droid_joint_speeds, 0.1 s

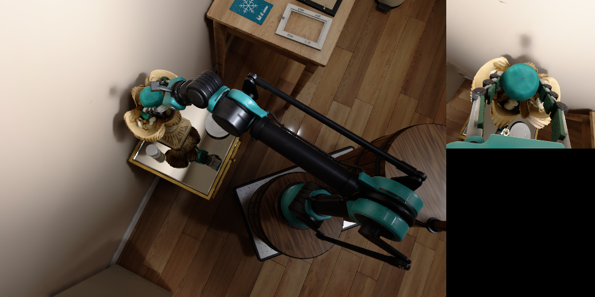R joints 57 -3 100 21 49 150, 615 -531 412, 59 -40 -70, -57 -82 0, 73. Camera 523 -132 1294, -7 -19 -98, -94 33 0

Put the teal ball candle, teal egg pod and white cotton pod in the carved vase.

[0.01, 0.01, 0.10, 0.00, 0.00, -0.01, 0.42]
